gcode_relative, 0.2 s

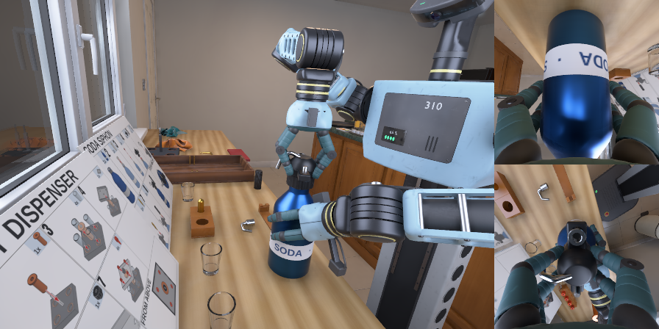R 440 -7 1098, 0 0 -100, -85 53 0, 33, tips 19 -24 129, 19 25 130, -19 26 131, -19 -25 130. L 441 -1 970, -6 -82 -57, 100 -9 1, 84, tips 19 49 132, 19 -51 132, -19 -51 132, -19 51 132. Base. Camera 758 378 1253, -43 -85 -31, -90 43 7

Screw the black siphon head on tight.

T1 G91 G1 X-0.3 Y-0.6 Z-0.1 A0.0 B-0.1 C-11.4 S18.2
T1 M100 (thumb) -0.6 -7.4 7.2
T1 M100 (index) 1.0 8.9 13.7
T1 M100 (middle) 1.0 7.8 14.5
T1 M100 (ring) 1.0 -8.6 14.4
T2 G91 G1 X0.0 Y0.0 Z0.0 A0.0 B0.0 C0.0 S69.4
